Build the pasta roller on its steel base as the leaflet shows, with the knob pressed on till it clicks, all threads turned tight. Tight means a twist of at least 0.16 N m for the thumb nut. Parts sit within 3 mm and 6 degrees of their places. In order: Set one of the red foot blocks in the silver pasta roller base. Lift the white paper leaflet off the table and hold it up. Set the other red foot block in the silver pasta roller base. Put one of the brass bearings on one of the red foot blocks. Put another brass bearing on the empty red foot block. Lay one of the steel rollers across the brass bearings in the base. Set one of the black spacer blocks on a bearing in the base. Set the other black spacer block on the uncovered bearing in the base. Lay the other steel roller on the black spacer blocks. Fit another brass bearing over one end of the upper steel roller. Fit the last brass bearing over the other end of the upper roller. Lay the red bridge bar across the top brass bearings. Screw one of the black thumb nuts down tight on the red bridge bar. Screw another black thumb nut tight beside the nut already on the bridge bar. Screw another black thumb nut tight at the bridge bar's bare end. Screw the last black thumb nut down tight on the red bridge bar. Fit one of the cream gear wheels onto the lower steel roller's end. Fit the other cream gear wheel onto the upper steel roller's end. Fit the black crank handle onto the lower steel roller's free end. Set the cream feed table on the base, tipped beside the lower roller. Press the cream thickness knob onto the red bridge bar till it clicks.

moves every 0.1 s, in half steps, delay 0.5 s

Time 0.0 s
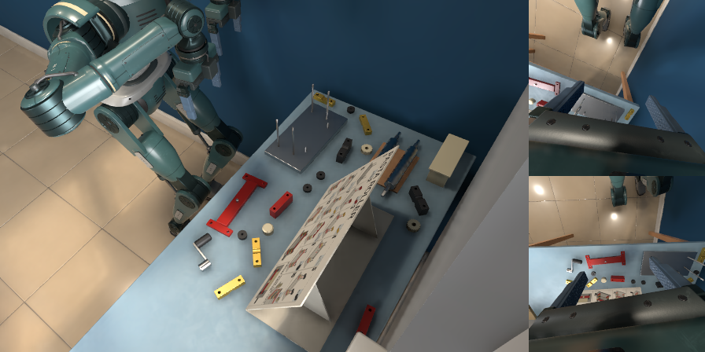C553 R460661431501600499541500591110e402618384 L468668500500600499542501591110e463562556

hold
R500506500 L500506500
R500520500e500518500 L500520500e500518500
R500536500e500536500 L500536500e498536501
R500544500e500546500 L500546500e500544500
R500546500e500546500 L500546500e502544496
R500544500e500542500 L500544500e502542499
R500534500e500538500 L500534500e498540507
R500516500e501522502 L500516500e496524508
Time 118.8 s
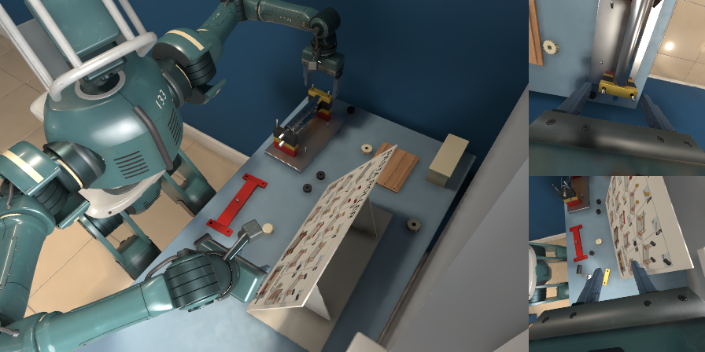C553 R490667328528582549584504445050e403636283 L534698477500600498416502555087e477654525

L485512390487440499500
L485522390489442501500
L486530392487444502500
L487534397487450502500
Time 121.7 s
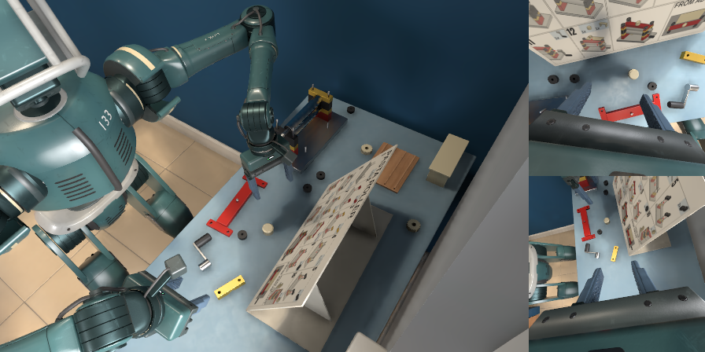C553 R461667313528582549584504445050e374636269 L496703394512598482415500447087e490644478

L475514453
L463522430
L457528416
L452532409e537502386
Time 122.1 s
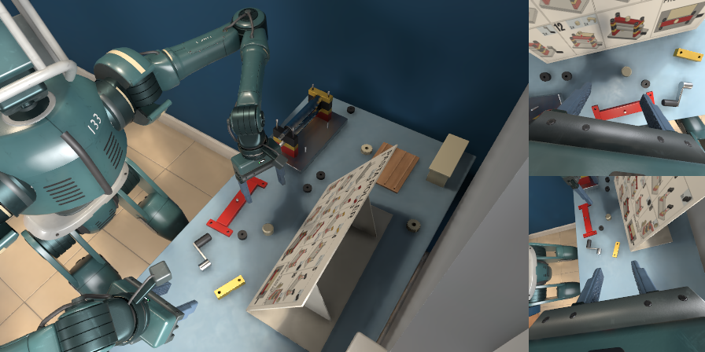C553 R459667312528582549584504445050e372636268 L494703393512598482415500447087e487644477

L452532407500498500500e528504381
L452532407e519512383
L452532407e507518383
L452534409e499520390
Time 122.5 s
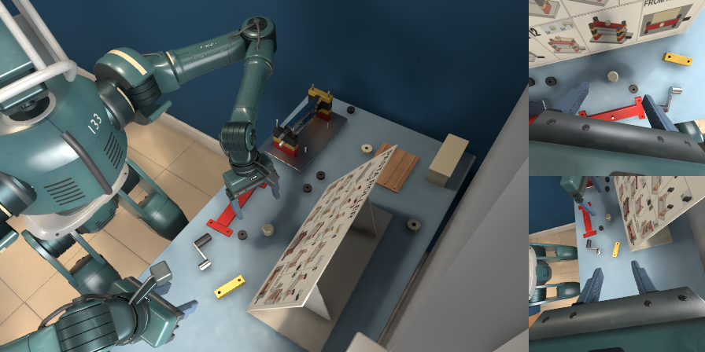C553 R459667312528583549584504445050e372636268 L486708378512598483416500447095e495644461

L458538417e488520399
L474538439e489526431
L488538465e492526464
L496522486497500500500
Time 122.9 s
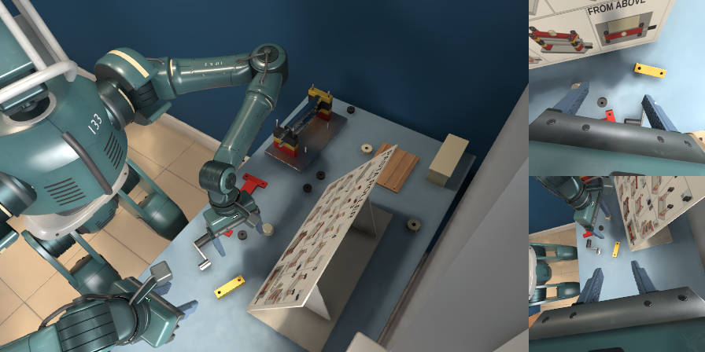C553 R459667312528583549584504445050e372636268 L476715357512598483416501446095e499646434

L498508496
hold
hold
hold
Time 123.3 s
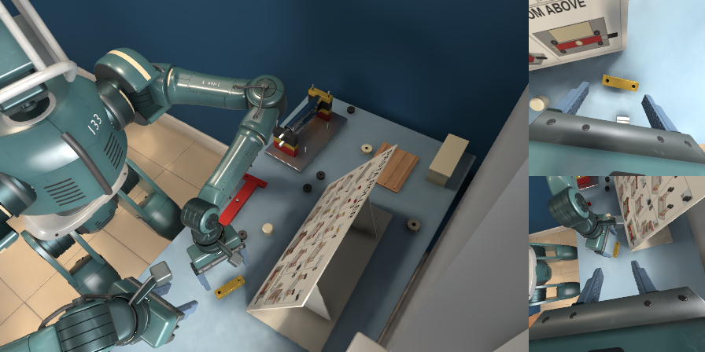C553 R459667312528582549584504445050e372636268 L469724343511598483416500446095e497652418

hold
L500498503
hold
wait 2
L503518497
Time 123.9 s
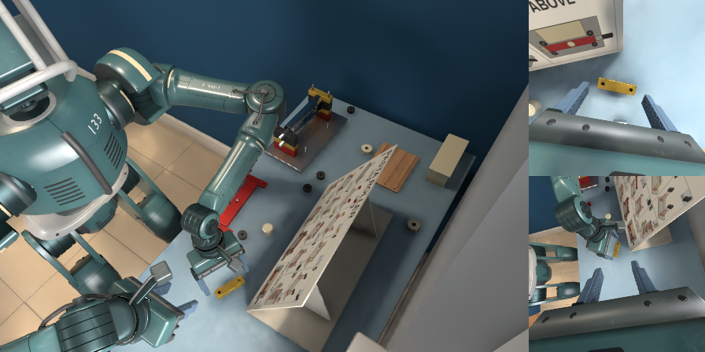C553 R459667312528582549584504445050e372636268 L469724343511598482416500446095e497652417

L504536493
L504538493
L504528493
L503516497
hold
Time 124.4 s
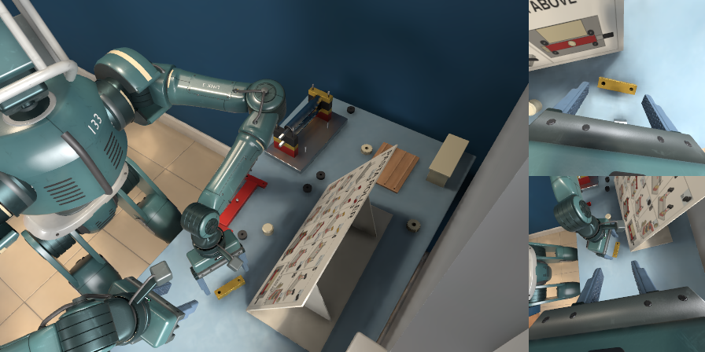C553 R459667312528582549584504445050e372636268 L469724343511598482416500446095e497653417

L500500500
L500500500500500500471
hold
hold
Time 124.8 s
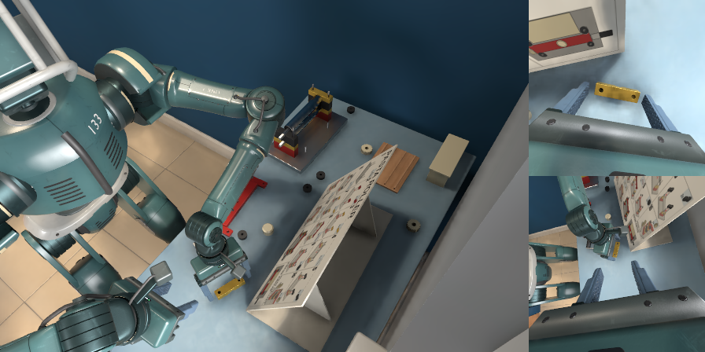C553 R459667312528582549584504445050e372636268 L470732342511598482416500446095e496657416

hold
hold
hold
hold
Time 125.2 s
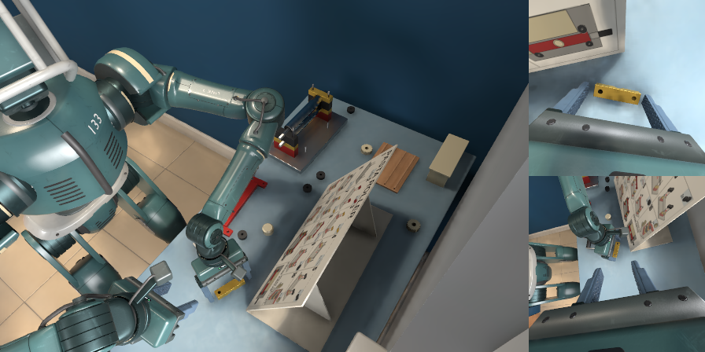C553 R459667312528582549584504445050e372636268 L470732342511598482416500446087e496657416

hold
L503480511501496501500
L509460526501490501500
L519454554500478503500
L527456581502466504500e515468580
L531460594503456505500
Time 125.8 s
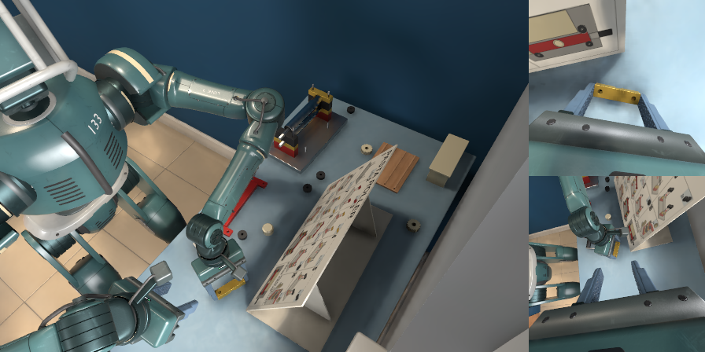C553 R459667312528582549584504445050e372636268 L470732342511598482416500446075e496657416

L531464597505450507500
L533466599505446507500
L533464599504444504500
L533464599504440504500
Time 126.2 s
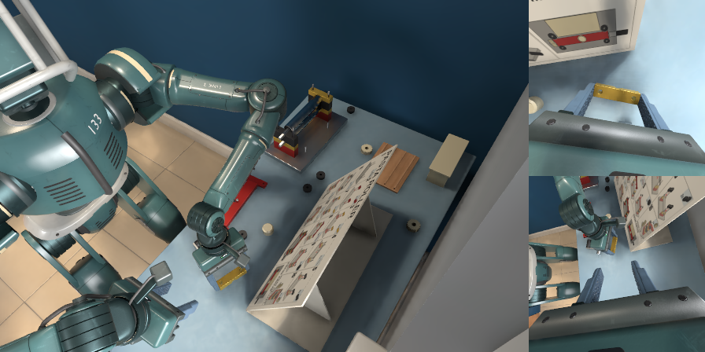C553 R459667312528582549584504445050e372636268 L473724351512598484423499436075e499651428

L533466599506438502500e476482596
L533466599504436501500e467484594
L534466597504436498500e462490594
L533466599504436498500e456496586
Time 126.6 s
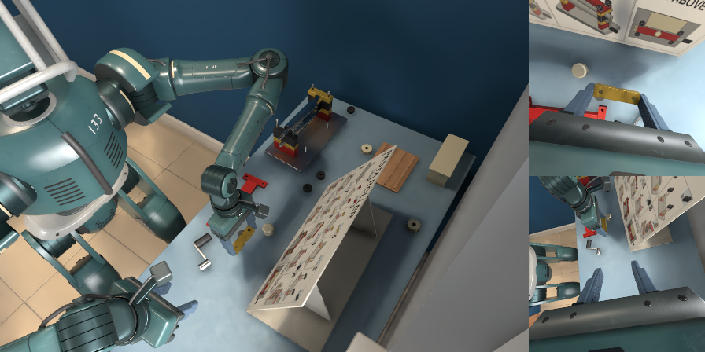C553 R459667312528582549584504445050e372636268 L480716372512599491453498412075e498648449

L534464600504438498500
L536464598504440496500
L534464597504442496500
L533466599505444494500
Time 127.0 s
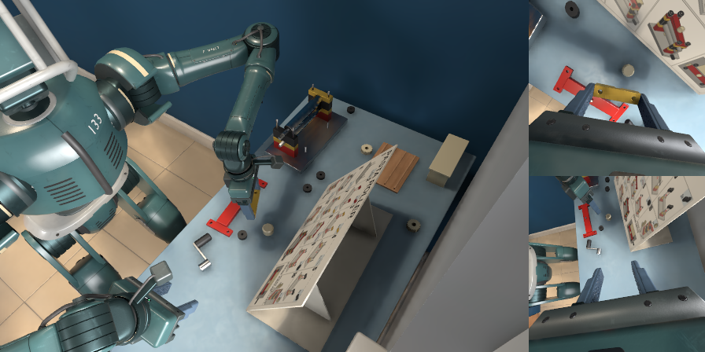C553 R459667312528582549584504445050e372636268 L487709394512599499499500400075e491645470

L534466597504448493500
L535468596502454494500
L532474590504462496500
L522490568504474496500
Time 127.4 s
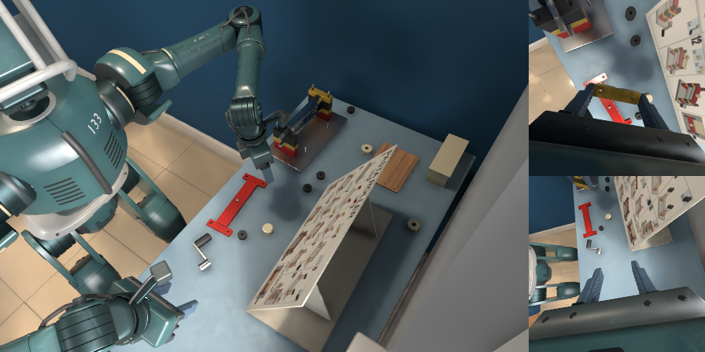C553 R459667312528582549584504445050e372636268 L495701416513599508544501410075e479646488

L514506542503486497500
L508508518
L503502505
hold
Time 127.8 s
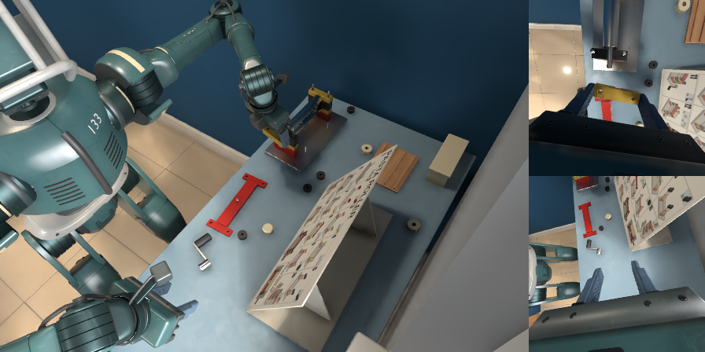C553 R459667312528582549584504445050e372636268 L502694437512598514574501432075e466649499

hold
L508504509503500500500
L514512518506502500500
L511516515506502500500
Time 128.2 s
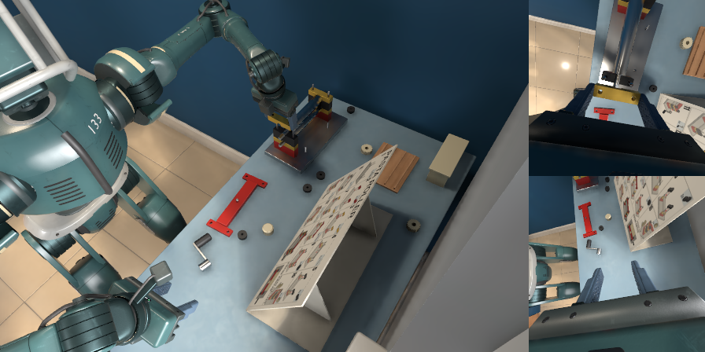C553 R459667312528582549584504445050e372636268 L505695445512598517580500439075e463650502

L506516508
L503516503
L500514500
L500510497
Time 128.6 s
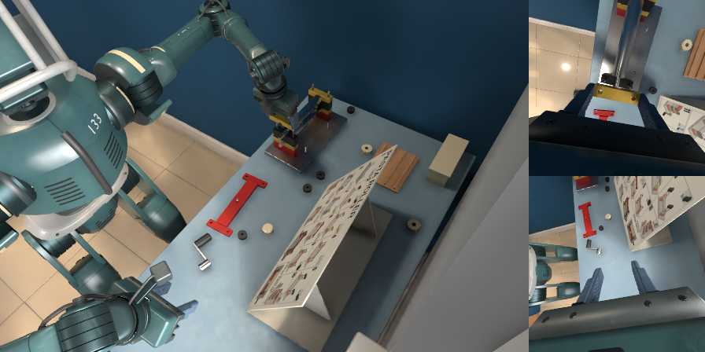C553 R459667312528582549584504445050e372636268 L506696447512597519579502439075e462650502

L500506494
hold
L500502497
hold
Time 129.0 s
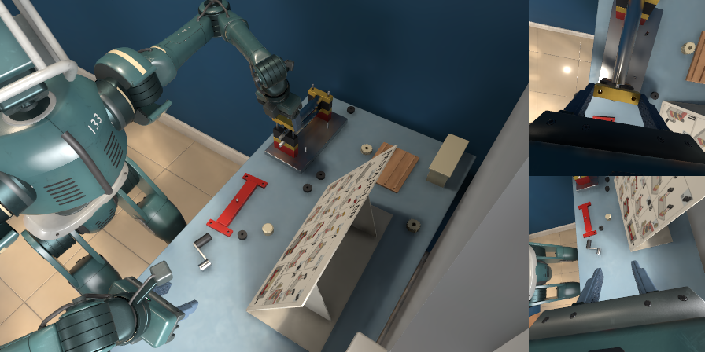C553 R459667312528582549584504445050e372636268 L507700448513597520579502439075e462650502

hold
L500504497
L500508497
L500512497
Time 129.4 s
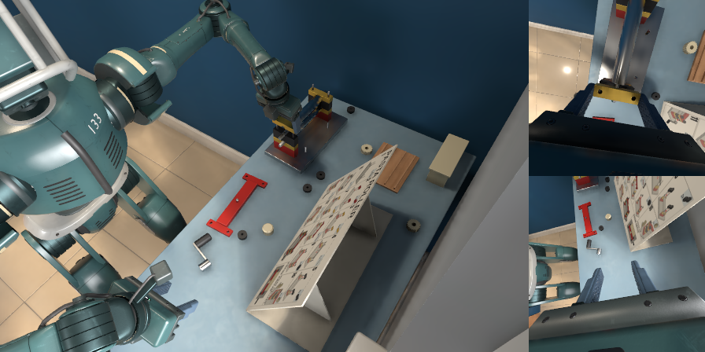C553 R459667312528582549584504445050e372636268 L507701448513597520579502439075e462649502

L500516497
L500520497494500500500e492506503
L500522500490500499500e481510510
L500522500
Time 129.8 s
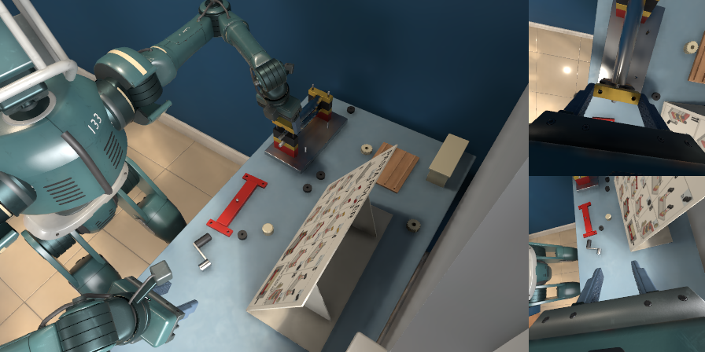C553 R459667312528582549584504445050e372636268 L507702448513597521579502439075e462649502

L500518500497500500500
hold
L500508500
hold
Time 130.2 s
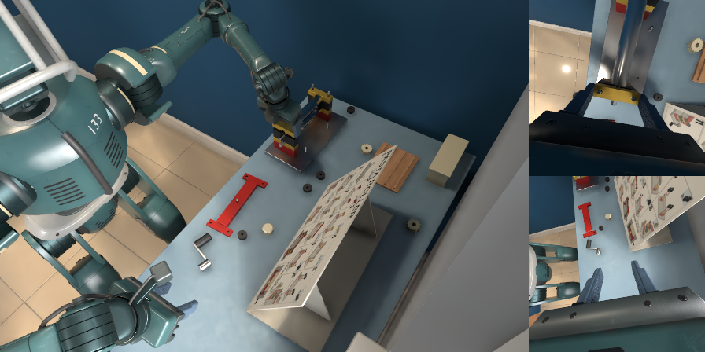C553 R459667312528582549584504445050e372636268 L507706448513598517579500439075e461651503

hold
L500504500
L500502500499500499511
hold
L500500500
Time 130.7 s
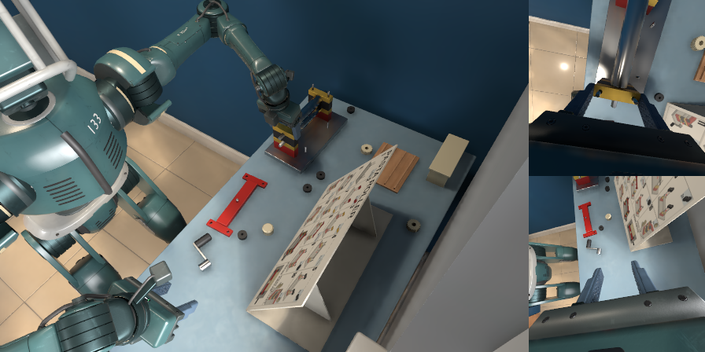C553 R459667312528582549584504445050e372636268 L507707448513598516579500439075e460651503

hold
L500496500
L497478497
L491462489499500501489
L472468465495498503500
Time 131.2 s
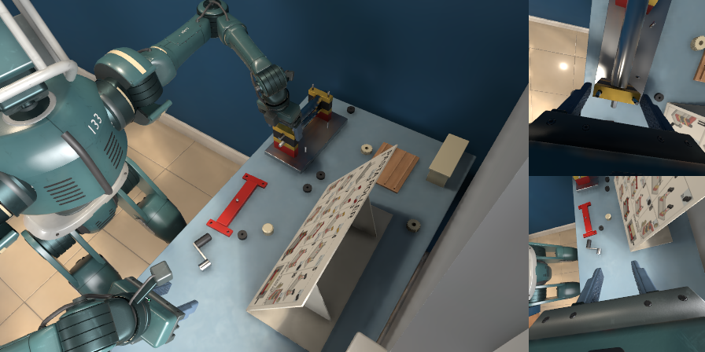C553 R459667312528582549584504445050e372636268 L507708448513598516579499439086e460651503

L455486442489496506480
L445508430485496511500
L439526424480494514487
L439534424475492516500
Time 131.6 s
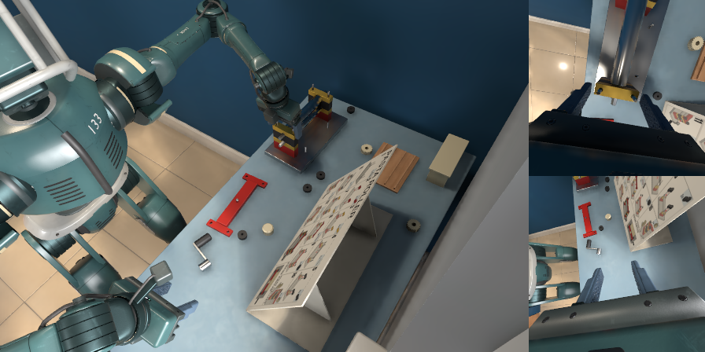C553 R459667312528582549584504445050e372636268 L506703447513598515579499439085e460651503

L439538424474492517500
L439538424476492518500
L440538426476492518500
L445540430478494515500
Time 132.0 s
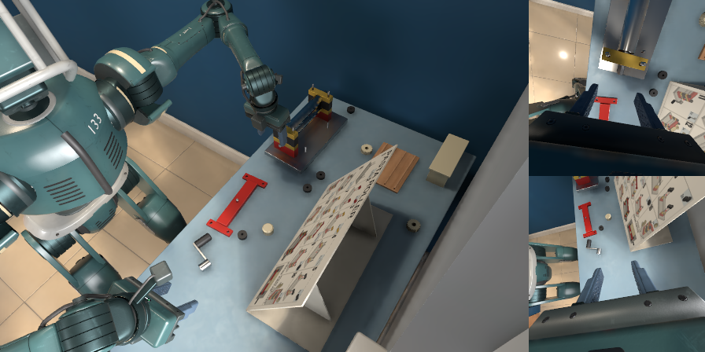C553 R459667312528582549584504445050e372636268 L495704432506600505581498442056e465649500

L451540438484496512500
L465538455491498508500
L480536474495498503500
L494522489
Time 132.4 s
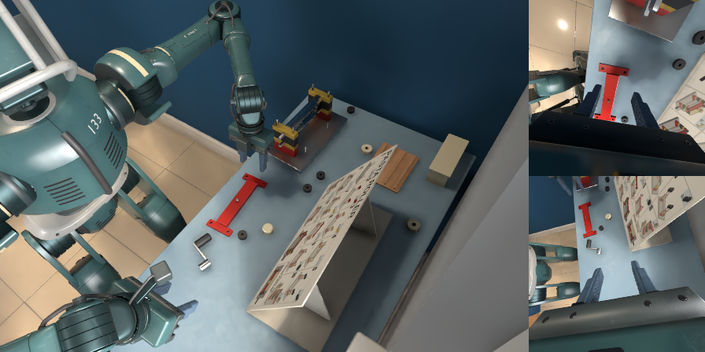C553 R459667312528582549584504445050e372636268 L480713414492598484585499448054e470649496

hold
hold
hold
L499514499
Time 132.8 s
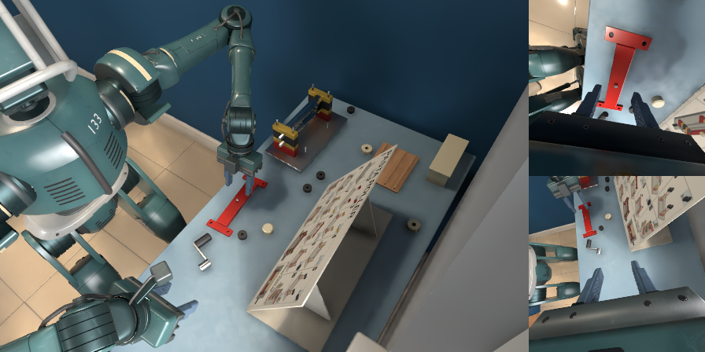C553 R459667312528582549584504445050e372636268 L473721406487597478586500449054e476650490

L496530496e513498488
L495536493499502501500
L497536492
L495532493
L497522495
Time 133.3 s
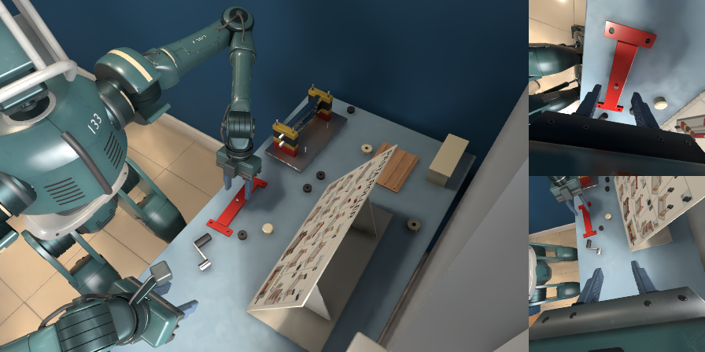C553 R459667312528582549584504445050e372636268 L473722405488597478586499450054e477651490

L499512499
hold
hold
L500500500500500500469
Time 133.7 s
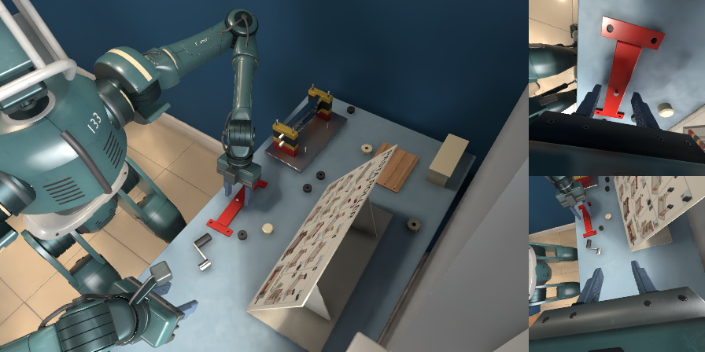C553 R459667312528582549584504445050e372635268 L472731403487596477586500449054e480651486

hold
hold
hold
hold
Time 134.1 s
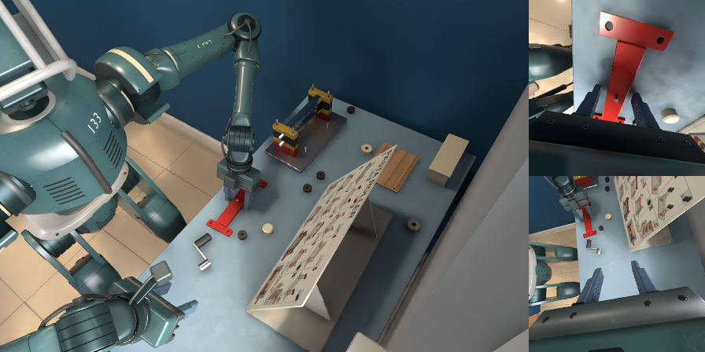C553 R459667312528582549584504445050e372635268 L472732403487596477586500449054e481652486

hold
hold
hold
L504476501
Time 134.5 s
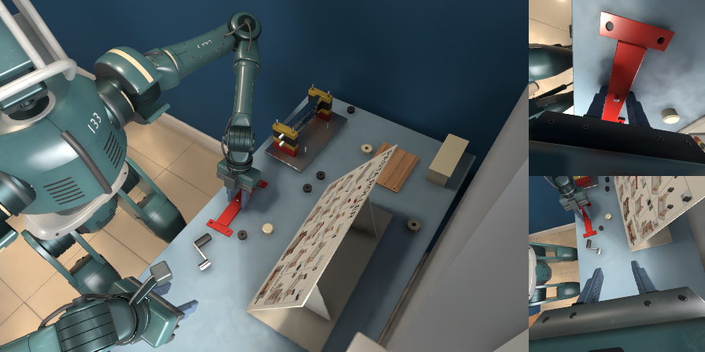C553 R459667312528582549584504445050e372635268 L472732403487596477586500449034e481652486

L510450504
L523428510
L536414516500502500500
L542408519500504500500
L547410520
L551414524500504500500
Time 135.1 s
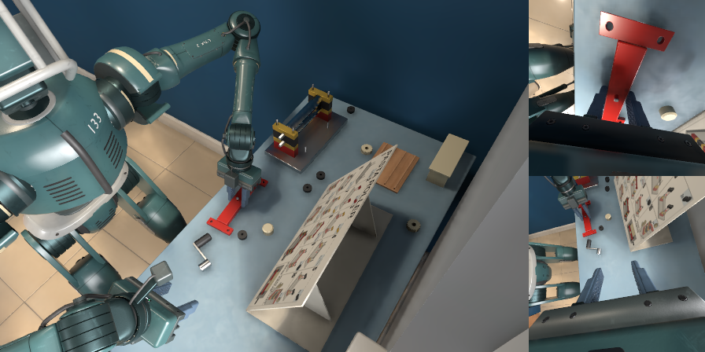C553 R459667312528582549584504445050e372635268 L474725404487597477586500449034e479651487

L554420529500504500500
L563436540500504500500
L570454551500504500500
L573476562500504500500
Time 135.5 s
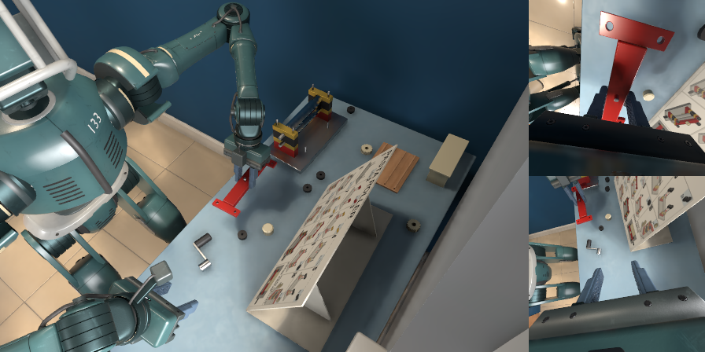C553 R459667312528582549584504445050e372635268 L482708408486596477585500447034e474648493

L571492571500504500500
L564498578500504500500e481510515
L560500583501504499500e482512514
Re503502500 L556500587501504499500e481512512
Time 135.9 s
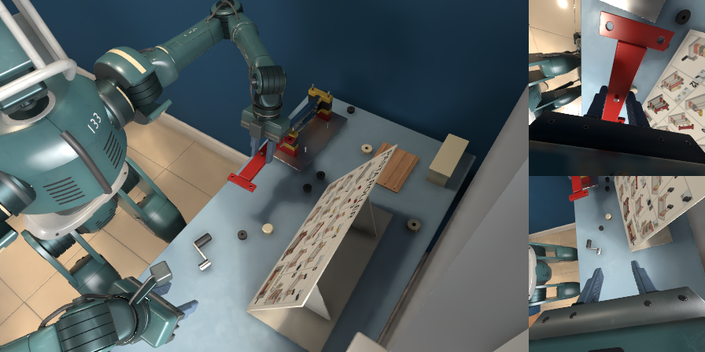C553 R459667312528582549584504445050e372635268 L495693417485596478583500444034e470647496

L548500591500504500500
L541500592
L535502596501502499500
L531502597501504499500
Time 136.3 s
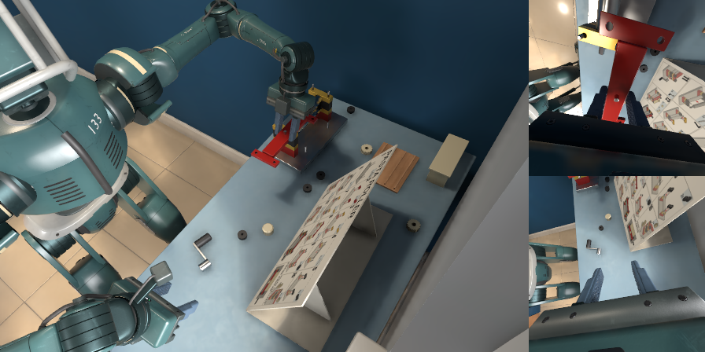C553 R459667312528582549584504445050e372636268 L510692434484596478581500441034e466649499

L525504589
L518514564
L511522536
L505516515
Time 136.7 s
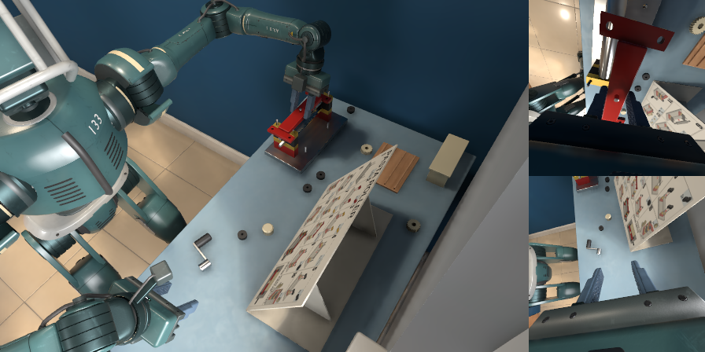C553 R459667312528582549584504445050e372636268 L519692454484596478580499439034e463650501

L502504504500500500500
hold
hold
hold
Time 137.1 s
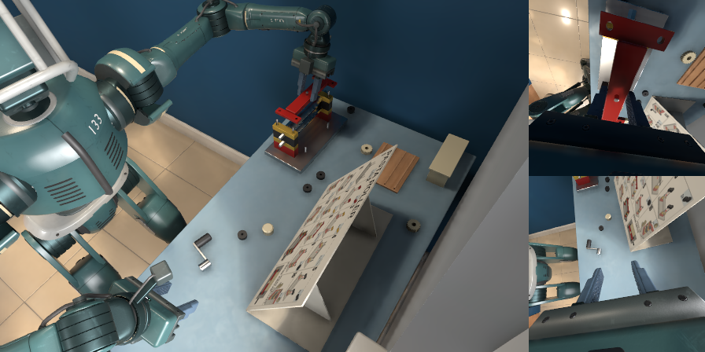C553 R459667312528582549584504445050e372636268 L523695469484596478579499438034e461650503

hold
L500498497
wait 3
L490500491e494508500
L483504483
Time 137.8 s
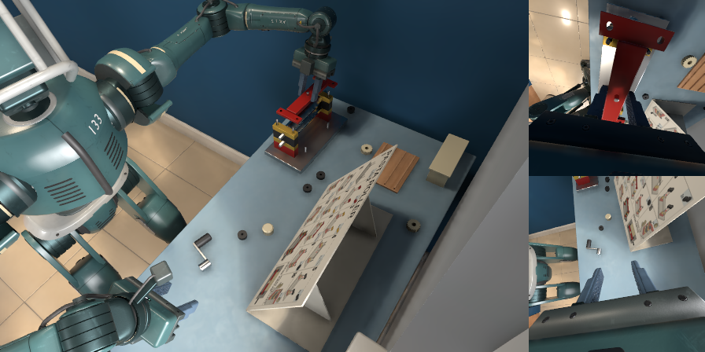C553 R459667312528582549584504445050e372636268 L524696469484596478579499438034e461650503

L485504484
L488506489
L494510495499500499500
L497514497
L499514499
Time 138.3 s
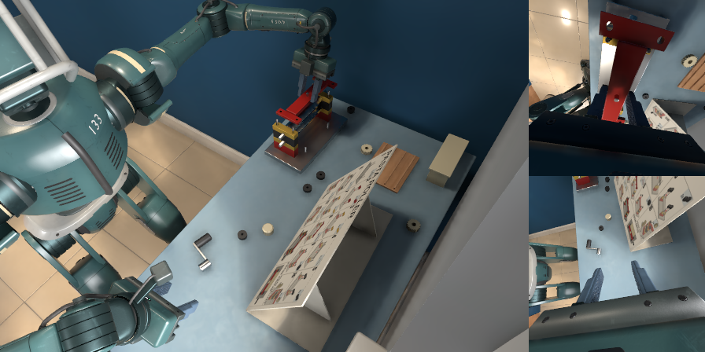C553 R459667312528582549584504445050e372636268 L522697468484596478579499438034e460651503

L500512500
L500506500
hold
hold
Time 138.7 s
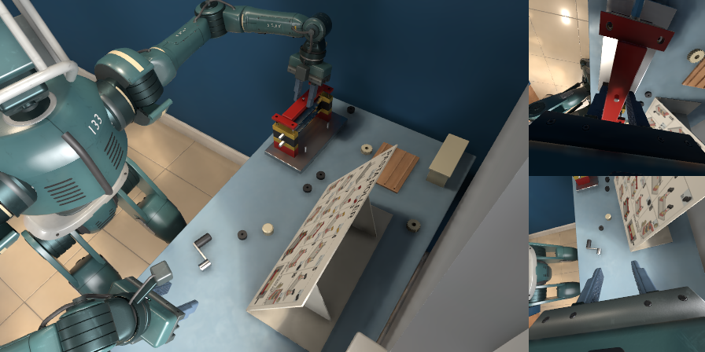C553 R459667312528582549584504445050e372636268 L520699466484596478579498438034e459652504

L500498497504500501500
L500496494507500501500
L500498494507502501500
L498500496506502502500
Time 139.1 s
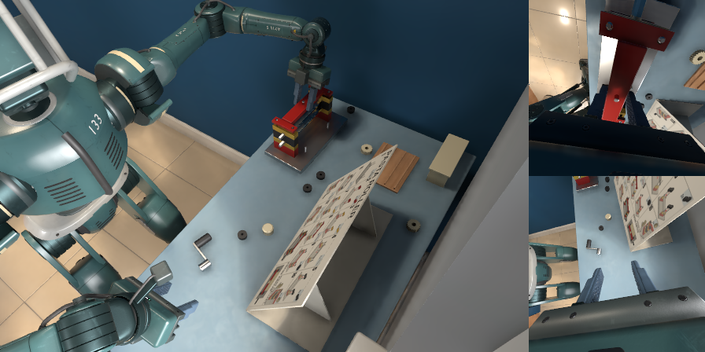C553 R459667312528582549584504445050e372636268 L520701466484596478579498438034e459652504

L498504496
L498508496
L498508496497502500500
L497508497494502500500
